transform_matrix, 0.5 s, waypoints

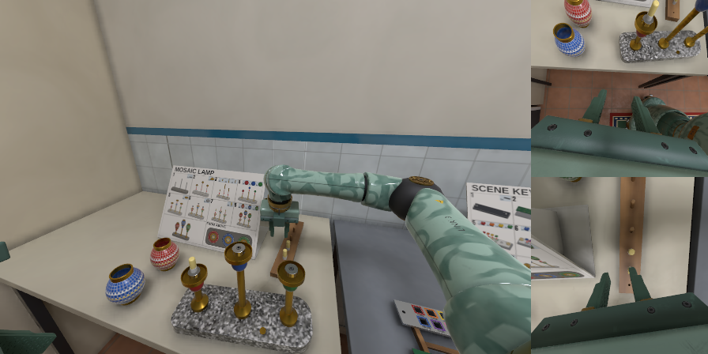R 564 -374 111, 16 -16 -97, -68 -73 0, 34. L 483 97 180, 23 -45 -86, -89 -46 0, 45. Base. Head -36 20. Camera 201 -55 481, 76 -55 -34, -59 -81 0
right matrix: 0.714 -0.680 0.165 0.564 -0.662 -0.733 -0.157 -0.374 0.228 0.003 -0.974 0.111; gripper: 0.034
left matrix: 0.399 -0.888 0.229 0.483 -0.766 -0.460 -0.450 0.097 0.505 0.004 -0.863 0.180; gripper: 0.045
base: 0.000 0.000 0.000
head: -0.628 0.350

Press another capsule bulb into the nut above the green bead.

right matrix: 0.642 -0.748 0.168 0.566 -0.721 -0.664 -0.201 -0.419 0.262 0.008 -0.965 0.091
left matrix: 0.399 -0.888 0.229 0.484 -0.766 -0.460 -0.450 0.097 0.504 0.004 -0.863 0.180
head: -0.626 0.351
